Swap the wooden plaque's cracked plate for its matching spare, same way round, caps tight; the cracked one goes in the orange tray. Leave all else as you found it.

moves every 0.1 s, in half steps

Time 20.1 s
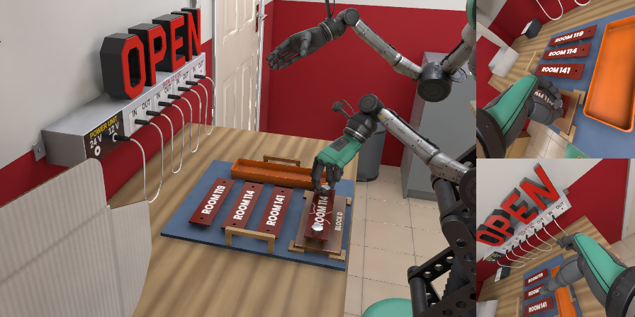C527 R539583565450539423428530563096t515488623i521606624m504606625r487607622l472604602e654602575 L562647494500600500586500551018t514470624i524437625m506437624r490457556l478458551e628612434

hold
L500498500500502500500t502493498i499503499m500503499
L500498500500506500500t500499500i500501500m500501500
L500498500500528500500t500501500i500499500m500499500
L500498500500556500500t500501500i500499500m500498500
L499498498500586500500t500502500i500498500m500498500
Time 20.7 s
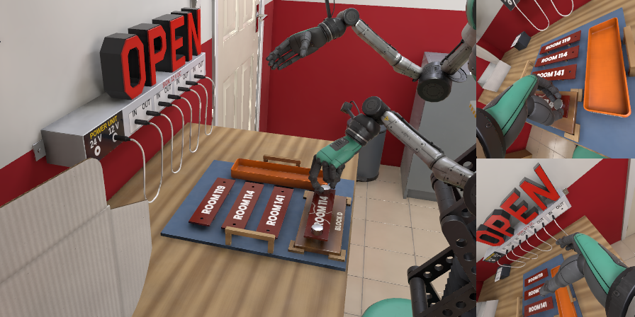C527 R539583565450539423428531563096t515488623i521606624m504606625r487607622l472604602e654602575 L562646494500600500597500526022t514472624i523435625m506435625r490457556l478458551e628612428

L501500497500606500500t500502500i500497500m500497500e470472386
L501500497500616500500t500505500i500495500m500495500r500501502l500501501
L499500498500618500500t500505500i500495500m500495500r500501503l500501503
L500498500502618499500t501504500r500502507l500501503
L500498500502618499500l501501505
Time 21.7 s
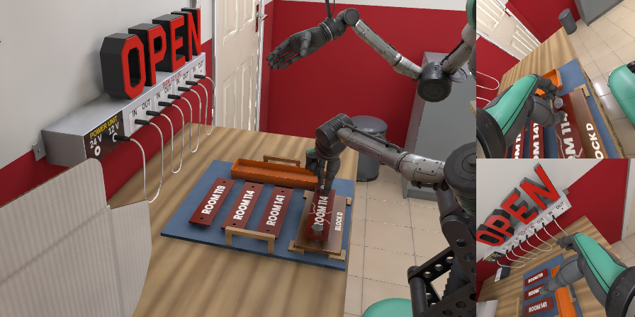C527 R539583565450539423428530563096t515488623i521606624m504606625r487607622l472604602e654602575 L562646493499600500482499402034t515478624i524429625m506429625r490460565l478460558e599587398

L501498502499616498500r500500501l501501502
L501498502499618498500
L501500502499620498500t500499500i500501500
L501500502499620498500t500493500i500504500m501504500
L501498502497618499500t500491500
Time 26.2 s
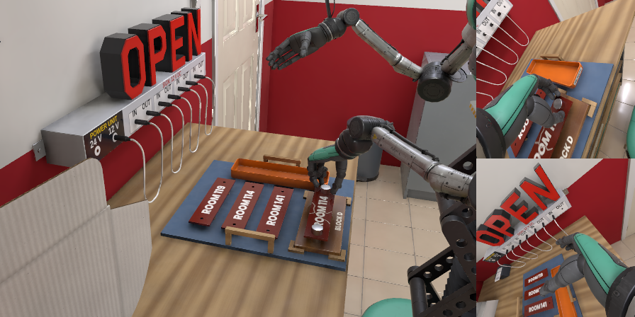C527 R539583565450539423428530563096t515488623i521606624m504606625r487607622l472604602e654602575 L563646494499600499551499414034t514478624i524429625m506429625r490461563l478461558e610595397

L497496499502608499500l500500502
L496496500501608497500r500500502l501500502
L498498501501608497500
L499498503501612497500r500499501
L501500502500616500500r500499501
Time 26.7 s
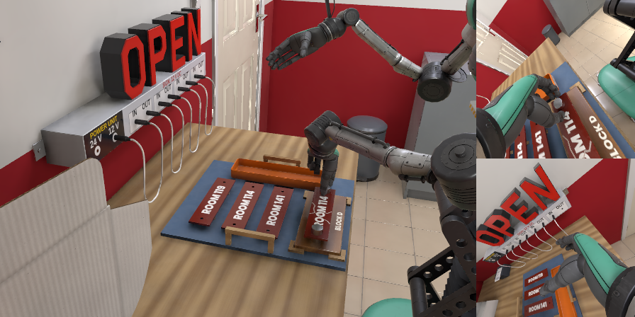C527 R539583565450539423428530563096t515488623i521606624m504606625r487607622l472604602e654602575 L562646493499600499459499409034t514478624i524429625m506429625r490460566l479461560e595586402

L501498502500620500500
L501498502499620498500t501498500i500502500m501503500
L501498502498620497500t501495500i500507500m501505500
L501498502497616499500i500504500m500505500e460472602
L501498502497600499500t500496500i500504500m500505500
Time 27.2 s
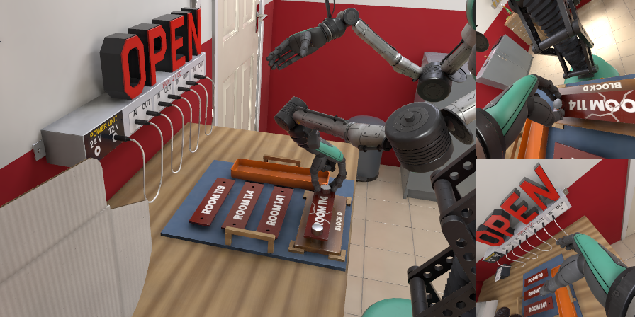C527 R539583565449539423428530563096t515488623i521606624m504606625r487607622l472604602e654602575 L562646494499600501401499488025t515473624i524434625m506434625r490460566l479461560e583582425

L501498502497578499500t500497500i500504500m500505500
L502500499497546499500t500497500
L500498500t500499500m500501500
Lt500496499i499501500m500501499r500500499l500500499
Lt500492498i499502499m500504498r500500497l500500498
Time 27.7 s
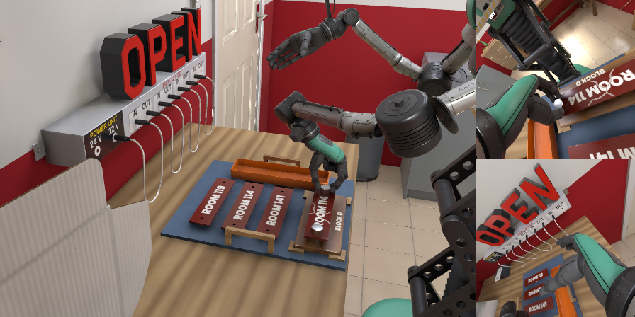C527 R539583565450539423428530563096t515488623i521606624m504606625r487607622l472604602e654602575 L562646494500600500401500515020t515472624i524436625m506437625r490460566l479461559e581580434

L500500500500494500500t501488496i499505498m500506497l500500497
L500500500500472500500t501489497r500500497
L500500500500446500500i499506499m499507498r500500497l501500497
L502500499503416501500
L500500500503394501500r500500497l501499498e526520406
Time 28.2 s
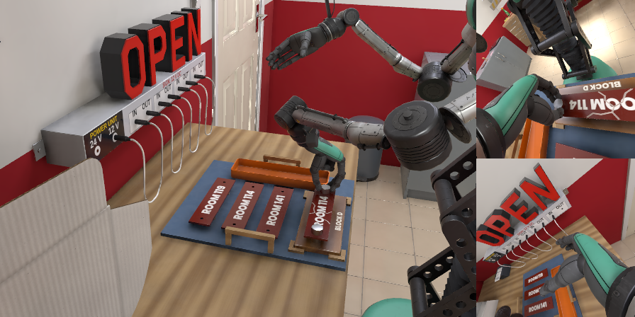C527 R539583565450539423428531562096t515488623i521606624m504606625r487607622l472604602e654602575 L562646494500600500404500471018t515471624i523437625m506438625r491460561l479461555e583582427

L499500498503382501500t501488497r499500497l500500498
L499500498502380499500t501487497i499506498l500500498
L499500498502382499500r500499498l500500498
L499500498503384501500r500499498l500499498
L500500500503388501500
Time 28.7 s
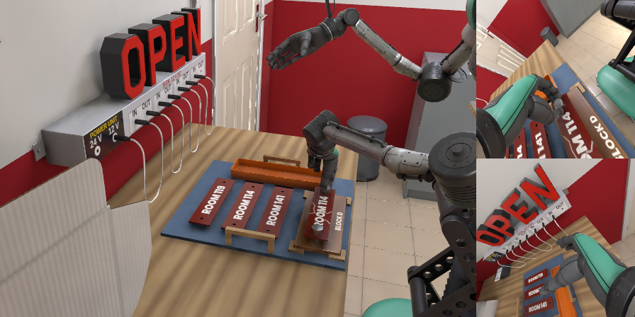C527 R539583565450539423428530563096t515488623i521606624m504606625r487607622l472604602e654602575 L562646494500600499475500403018t515470624i524437625m506438625r490459557l479460552e594586403

L500500500503394501500
L500500500501396502500r500499499l500499499e551520465
L501500502500398500500
L501500502502394499500
L501500502502388499500r499498499
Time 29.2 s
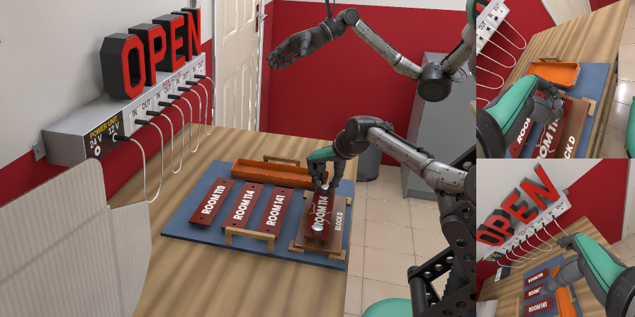C527 R539583565450539423428530563096t515488623i521606624m504606625r487607622l472604602e654602575 L562646494501600500562500422018t515470624i524437625m506438625r490458556l478459551e607592395

L501500502501382502500
L501500502498380501500
L501500502498380501500
L501500502498380501500e542552619
L501500502498390501500
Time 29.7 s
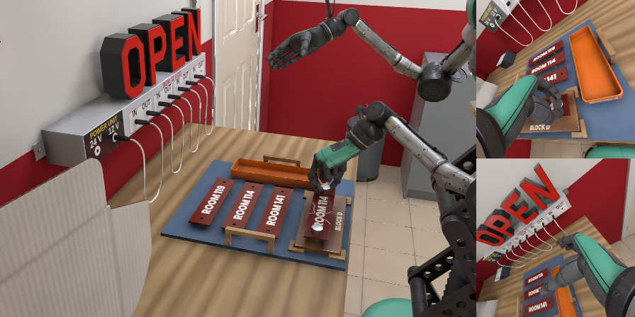C527 R539583565450539423428530563096t515488623i521606624m504606625r487607622l472604602e654602575 L562646494499600501599500514018t514470624i524437625m506438625r490457556l478459551e622609416

L501500502497408499500
L503500501499436498500t501493498i500503499m500504499
L501500502499468498500t500499500i500501500m500501500
L501500502497504499500t500501500i500499500m500499500
L501500502497538499500t500501500i500498500m500498500
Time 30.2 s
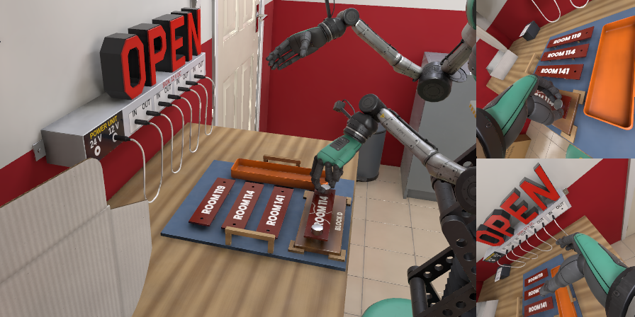C527 R539583565450539423428531563096t515488623i521606624m504606625r487607622l472604602e654602575 L562646494499600500590500545021t514472624i524436625m506436626r490457556l478459551e625612431

L502500499500568500500t500502500i500497500m500498500e483488424
L502500499500594500500t500503500i500497500m500498500
L499498498500610500500t501506500i500494500m500493499r500501502l500501502
L500498500499618498500r500502506l501502505e454446386
L500498500500620500500r500501504l500501504
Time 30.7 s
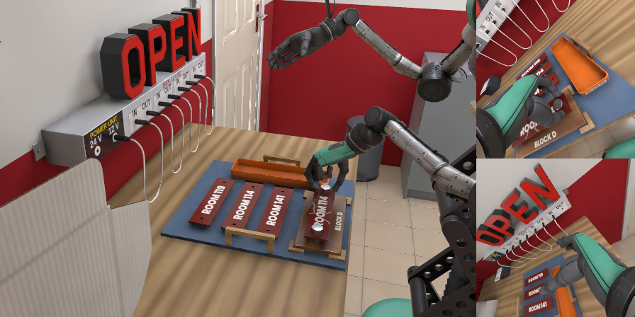C527 R539583565450539423428530563096t515488623i521606624m504606625r487607622l472604602e654602575 L563646494500600499591500459033t515478624i524430625m506429625r490459560l478460554e618604407

L500498500502620499500t500501500r501503504
L499498498502616499500m501500500r500502504l500500502
L496498498502612499500
L497498499502608499500r500500502
L495496499502604499500r500500502l501500502
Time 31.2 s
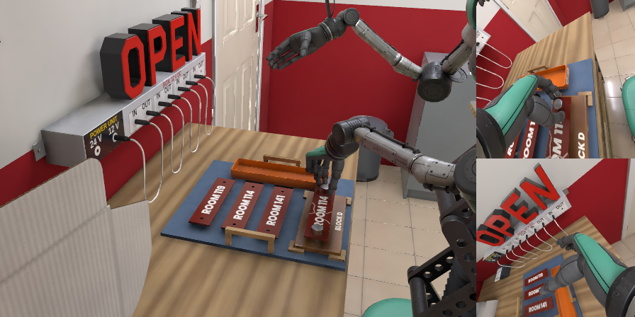C527 R539583565449539423428530563096t515488623i521606624m504606625r487607622l472604602e654602575 L563646494499600499516500401034t515478624i524429625m507428625r490461564l478460557e602587395

L497498499499604498500r500499502
L498498501499608498500
L501498502499614498500l500500501
L501498502501618497500l500501501
L502498503499620498500t500498500i500502500m500501500
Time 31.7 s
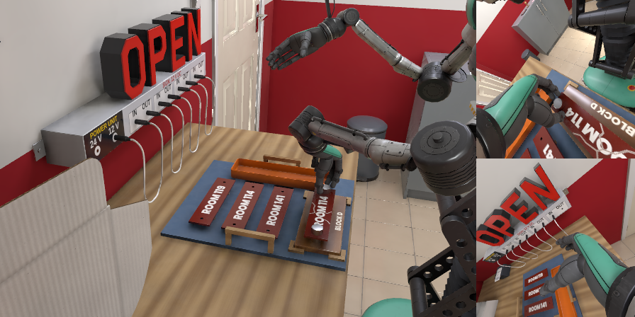C527 R539583565449539423428530563096t515488623i521606624m504606625r487607622l472604602e654602575 L562646493499600500427500432034t515478624i524429625m507429625r490460566l479461559e589584409

L502500503499620498500t500495500i500505500m500507500
L501500502497618499500t500495500m500504500
L500498500497602499500t500495500i500505500m500504500e471474589
L500496500497582499500t500496500i500505500m500504500
L500498500497550499500t500496500
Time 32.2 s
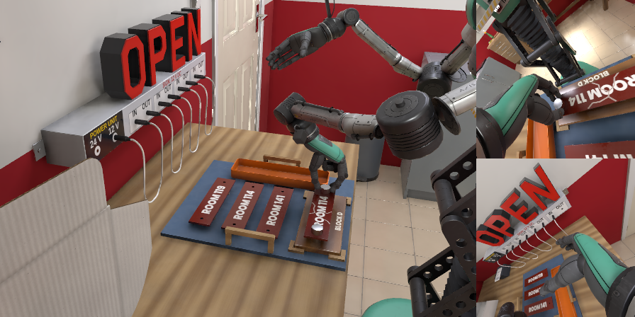C527 R539583565450539423428530563096t515488623i521606624m504606625r487607622l472604602e654602575 L562646494500600501401500512021t515472625i524436626m507436625r490460566l479461559e581579432

Li499501500m499500500
Lt501492498i499503499m499501499r500500498l500499498
Lt501487496i499506498m500504498r500500497l501500497
L502500499500496500500t501487496m500505498r500500497l501499497
L502498499500476500500t501486496i499508498m500506498r500500497l501499497
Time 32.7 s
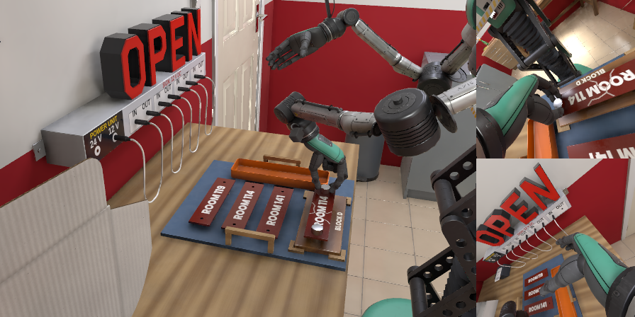C527 R539583565450539423428531563096t515488623i521606624m504606625r487607622l472604602e654602575 L562646494500600500401500513018t515470624i524437625m506437624r490460563l479460556e580579434

L502498499500448500500r500500497
L500500500501416502500r500500497l500500498
L500500500503394501500r500500497l500500498
L500500500503384501500l500500498e534518396
L500500500503382501500r500499497l500499498
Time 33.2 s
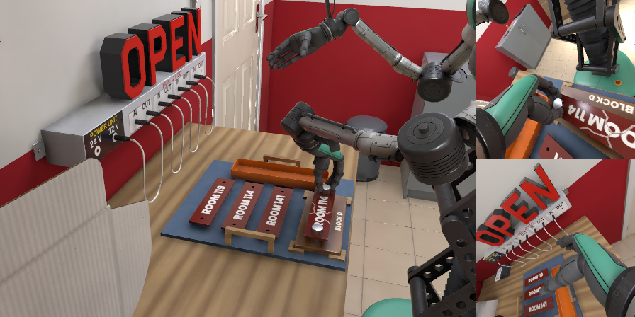C527 R539583565450539423428530563096t515488623i521606624m504606625r487607622l472604602e654602575 L562646494499600500423499437018t515470624i524437625m506437624r490460559l479460553e586583417

L500500500502382499500
L498500501502382499500
L498500501503388501500r500499499l500499499
L500498500503394501500
L500500500503396501500e549518462
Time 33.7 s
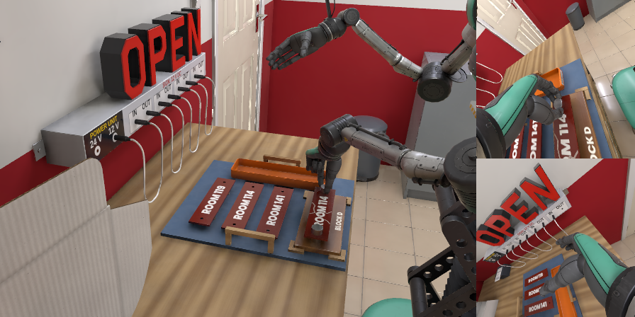C527 R540583565450539423428530563096t515488623i521606624m504606625r487607622l472604602e654602575 L563646494500600500510500401018t514470624i524437625m506437625r490458557l478458551e597585396

L501500502502398499500r499499499
L501500502502396499500
L501500502500388500500
L499500503500382500500
L498500501498380501500
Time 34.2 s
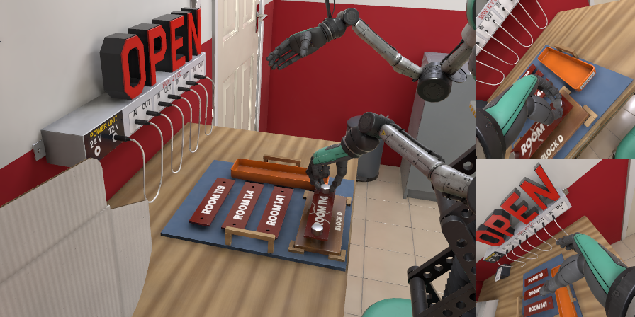C527 R539583565450539423428530563096t515488623i521606624m504606625r487607622l472604602e654602575 L563646494501600501587500451018t514470624i524438625m506437625r490458556l478458551e612598399

L500500500498380501500
L500500500498380501500t504486496r500499500e541556617
L500500500497386499500
L501500502497404499500
L501500502497432499500t502491498i499504499m500503499
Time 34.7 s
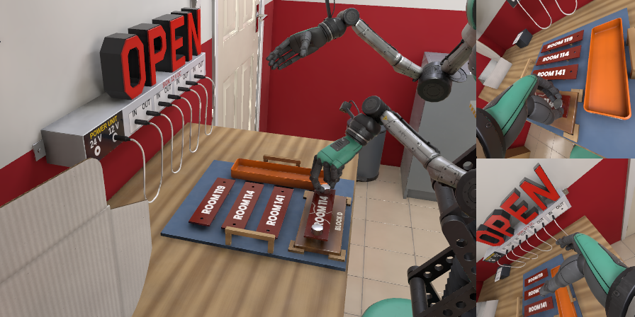C527 R539583565450539423428530563096t515488623i521606624m504606625r487607622l472604602e654602575 L562646494499600501591500542018t515470624i524438625m506437625r490457556l478458551e622610425

L501500502497466499500t500499500i500501500m500501500
L502500499499500498500t500501500i500499500m500499500
L502500499499534498500t500501500i500498500m500498500
L502500499499564498500t500502500i500498500m500498500e482486430
L500500500497592499500t500502500i500498500m500497500
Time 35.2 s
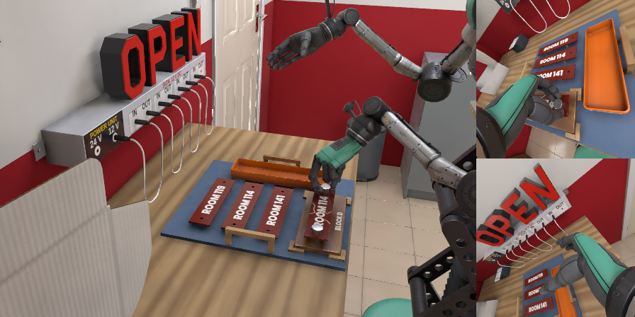C527 R539583565450539423428530563096t515488623i521606624m504606625r487607622l472604602e654602575 L562646494500600500598500521023t515473625i524435626m506434625r490457556l478458551e622610424

L500498500500610500500t500506500i500493500m500494500r500502502l500501502
L500498500500618500500m500495500r500501503
L499498498500620500500r500502507l501502505e446432397
L499498498500620500500l501501503
L499498498501616497500r500500504
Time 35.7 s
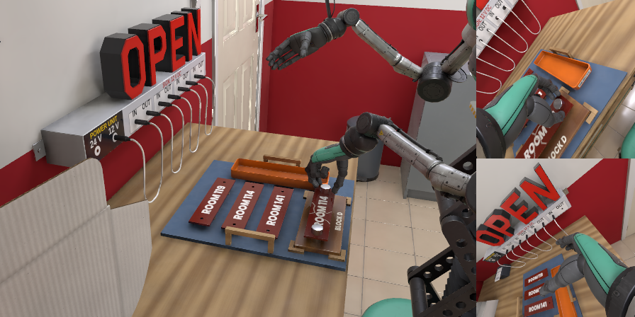C527 R539583565450539423428530563096t515488623i521606624m504606625r487607622l472604602e654603575 L563646494499600499568500427034t515478625i524428626m506429625r490460563l478460556e610596398

L499498498501612497500r500500502l500500502
L497498499502608499500r500500502
L496498500502606499500r500500502
L496498500502604499500l500500502
L498498501501608497500r500500501
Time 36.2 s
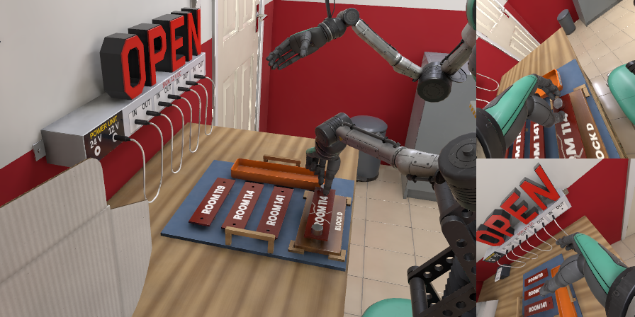C527 R539583565450539423428530563096t515488623i521606624m504606625r487607622l472604602e654602575 L562646493499600499481499402034t515478625i524428626m506429625r490459566l478460558e596584397

L501498502499614498500
L502498503499618498500l501501501
L501498502499620498500t500498500i500503500m500501501
L501500502499620498500t500494500i500507500m500504501e453480606
L501498502499618498500m500505500
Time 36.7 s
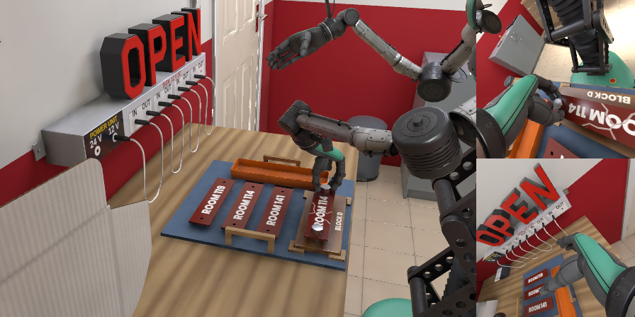C527 R539583565449539423428530563096t515488623i521606624m504606625r487607622l472604602e654602575 L562647494499600501406500465027t515475625i524433626m506431626r490460566l479461560e584582419

L501498502497604499500t500495500i500507500m500506500
L501498502497584499500t500495500m500505500
L500498500497552499500t501496499i499503499m500502499
Lt501491497i499505498m500503498r500500498l500500498
L500498500498506501500t501487496i499508497m500505497r500500497
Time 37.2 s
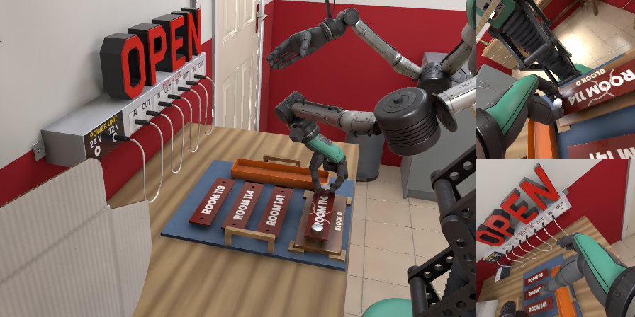C527 R539583565450539423428531563096t515488623i521606624m504606625r487607622l472604602e654602575 L562646494500600500401500515019t515470624i524437625m506436625r490460565l479461559e580578434

L500498500l501500497
L502498499500498500500t500487496i499508498m500506498r500500497
L500498500500478500500r500500497l501499497
L500498500500450500500
L500498500502420499500r500500497l500500498
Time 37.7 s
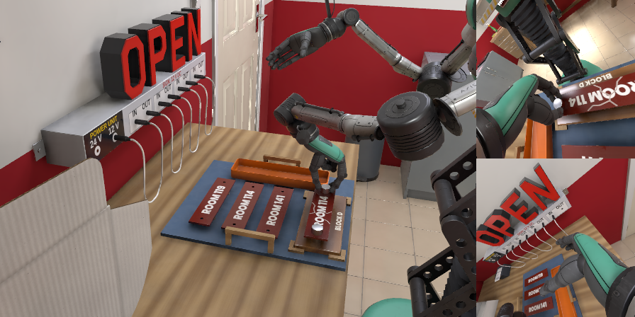C527 R539583565450539423428531563096t515488623i521606624m504606625r487607622l472604602e654602575 L562646494500600500400500493017t514470624i525438625m506437625r490460561l479460555e581579431

L500498500502398499500l500500498e522516411
L499498498503386501500t502487497r500499497l500500498
L500498500503382501500
L499498498503380501500r500499498l500499498
L497498499502382499500
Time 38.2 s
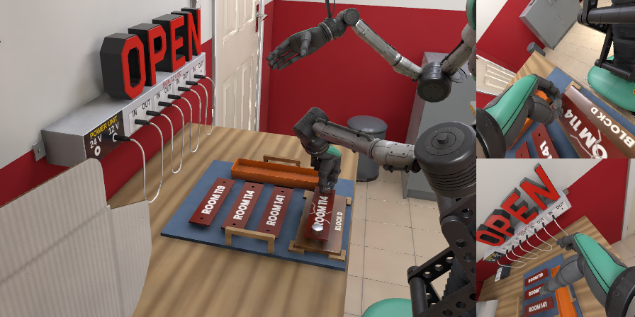C527 R539583565450539423428530563096t515488623i521606624m504606625r487607622l472604602e654603575 L563646494500600500453499412017t514469624i525438626m506436625r490459557l479460552e589583407

L498498501502388499500
L500500500503396501500t502489497r500499499l500499499
L500500500501400502500
L500500500502400499500t502490497i498507498m500504499r499499499
L500500500502396499500r499499499e556548500
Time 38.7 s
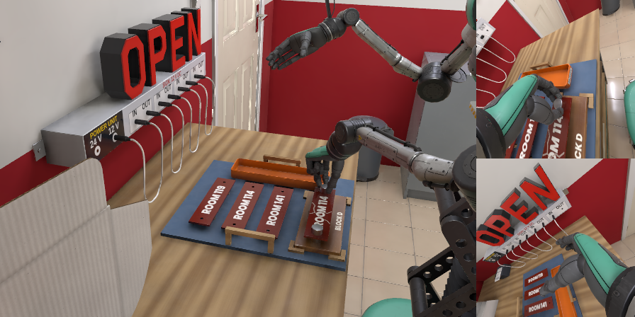C527 R539583565450539423428530563096t515488623i521606624m504606625r487607622l472604602e654603575 L563646494501600500541500409018t514470624i525438626m506436625r490458556l478458551e600585394

L500500500501390502500i498506498
L500500500501384502500
L498500501500380500500
L498500501500380500500t502488497i498507498m500505498e547570595
L500500500497380499500
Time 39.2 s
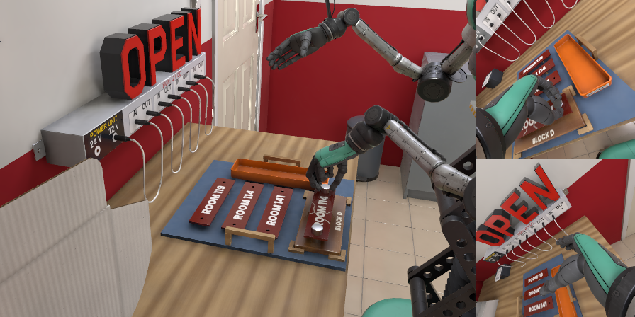C527 R540583565450539423428530563096t515488623i521606624m504606625r487607622l472604602e654602575 L562646494500600502599500487018t514470624i524438625m507437625r490457556l478458550e615603407

L500500500497384499500t503487496
L500500500497400499500
L503498501497424499500t502490498i499505499m500503499e510516584
L503500501497460499500t500497500i500501500m500501500
L500500500497492499500t500501500i500499500m500499500
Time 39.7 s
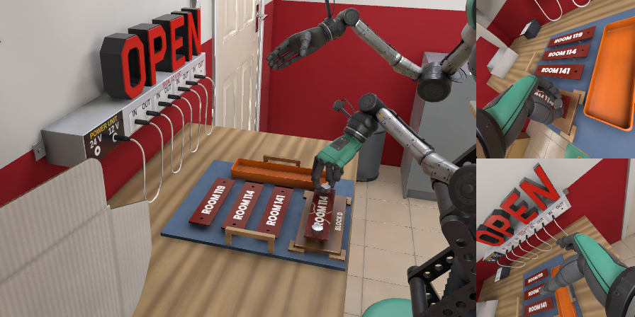C527 R539583565450539423428531563096t515488623i521606624m504606625r487607622l472604602e654602575 L562646494500600501587500550019t514471625i524437626m507436625r490457556l478458550e620610429

L500500500497528499500t500502500i500499500m500499500
L500498500500558500500t500502500i500498500m500498500
L502500499500588500500t500502500i500497500m500497500
L501500497500606500500t500505500i500493500m500494500r500501502l500501501e469460388
L501500497500616500500r500501504l500501503
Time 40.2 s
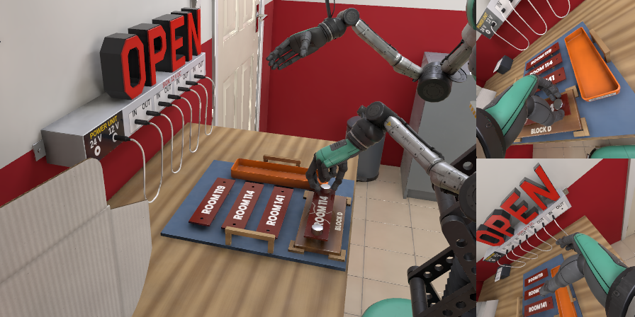C527 R539583565450539423428530563096t515488623i521606624m504606625r487607622l472604602e654602575 L562646494500600500599500486030t514476625i524431626m507431625r490458557l478459551e617606413

L500498500500616500500m500496500r500502507l501502506
L500496500500616500500l500500504
L500498500500616500500r500500502l500500502
L499498498501612497500r500500502l500500502
L497498499501608497500e433430484
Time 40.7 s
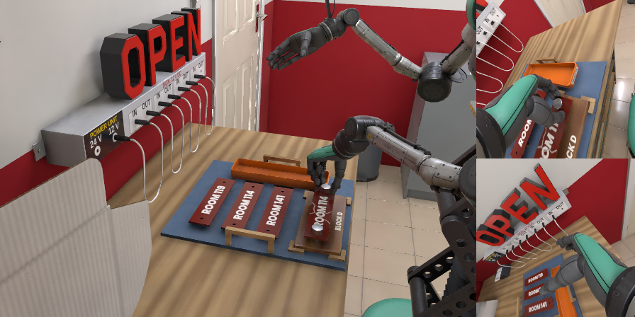C527 R539583565449539423428530563096t515488623i521606624m504606625r487607622l472604602e654602575 L563646494500600499542499409034t515478625i524429626m507428625r490459563l478460557e604589394

L495496499502604499500r500500502
L496498500502602499500r500500502l501500502
L498498501501606497500
L501498502501612497500
L501498502501616497500r500500501l500501501
